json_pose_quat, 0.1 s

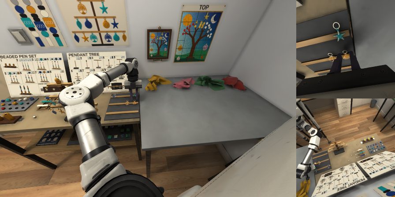R 754 -179 38, -29 11 -95, -36 -93 0, 24. Base. Camera 246 -37 483, 68 -33 -66, -44 -90 0
{"arm": {"position": [0.754, -0.179, 0.038], "rotation": [0.030, -0.971, 0.179, 0.154], "gripper": 0.024}, "base": [0.000, 0.000, 0.000]}

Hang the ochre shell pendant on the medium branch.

{"arm": {"position": [0.754, -0.178, 0.023], "rotation": [0.030, -0.972, 0.175, 0.154]}}
